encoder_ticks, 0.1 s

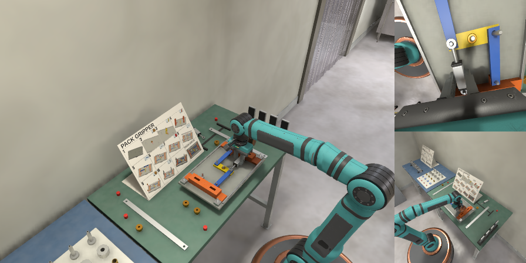R joints 9 -14 115 0 79 81, 500 -69 94, 0 0 -100, 100 -1 0, 21. Base. Camera -21 850 1130, 50 -59 -63, -77 -63 -2
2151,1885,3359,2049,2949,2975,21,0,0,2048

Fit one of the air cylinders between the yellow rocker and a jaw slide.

2150,1884,3362,2050,2945,2976,9,0,0,2048
